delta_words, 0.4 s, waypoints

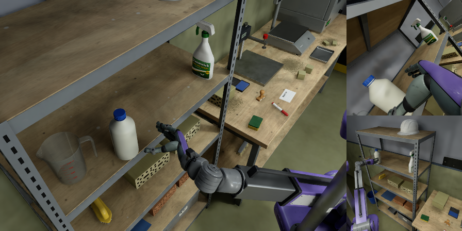R -67 711 604, -96 8 26, 26 0 97, 93, tips 15 -10 122, 21 104 119, 4 105 123, -13 105 119, -28 101 98. Camera 1300, 0 71 70, 100 1 0

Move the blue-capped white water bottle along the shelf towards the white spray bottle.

R left 42 down 4 away 13t500500500i500500500m500500500r500500500l500500500
